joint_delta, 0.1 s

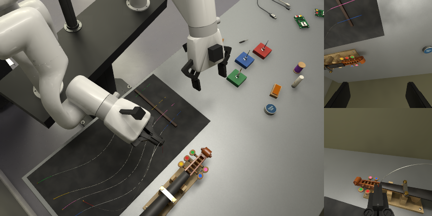R joints -13 8 0 144 -22 -48 11, 632 -363 181, 96 8 -26, 8 -100 0, 0. L joints 34 40 9 52 -16 60 -161, 668 -127 234, 46 -21 -87, 42 91 0, 89. Camera 768 -604 890, -22 42 -88, 83 55 5

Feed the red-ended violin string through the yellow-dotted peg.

R503515502481506505498500 L500500500501500500500500
